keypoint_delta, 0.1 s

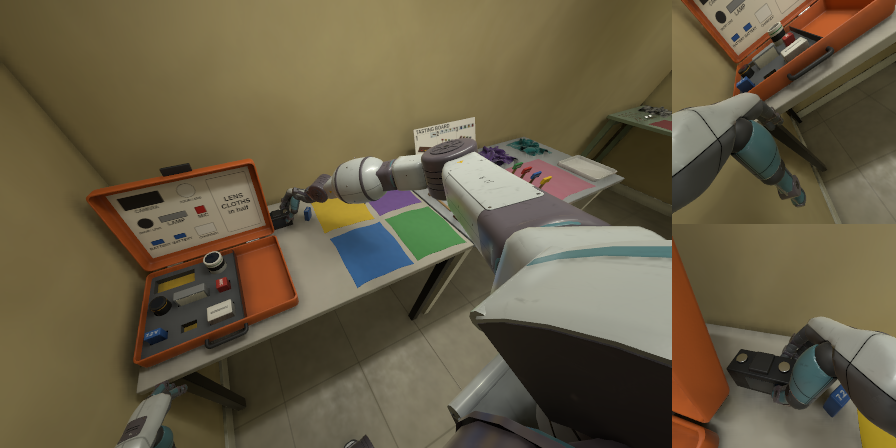R -221 672 732, -48 85 -21, -41 0 91, 44, tips 21 25 153, 30 89 155, 6 90 154. L -381 720 41, 0 100 0, 43 0 -90, 119, tips 21 14 152, 30 -130 154, 6 -130 154. Base. Head -32 45. Camera 1523, 0 71 71, 100 0 0

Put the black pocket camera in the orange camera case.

R519499508494500513506500487t501522495i499484497m500492498 L500500500m500500500 B500500500
